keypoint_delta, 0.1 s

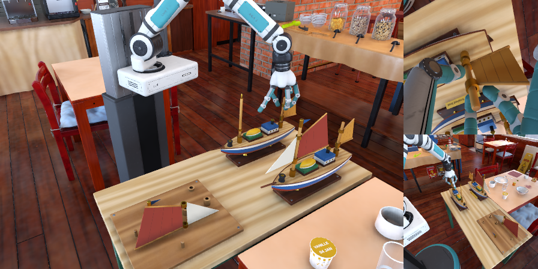R 328 532 1115, 12 99 -6, 67 -13 -73, 35, tips 0 -26 146, 112 -36 130, 15 21 146, -15 20 146, -109 -36 132. Base. Camera 713, -1 51 86, 100 2 0

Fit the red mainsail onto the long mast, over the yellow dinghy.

R501486500502500497496501504t500500500i501500499m500500500r500500500l498499498
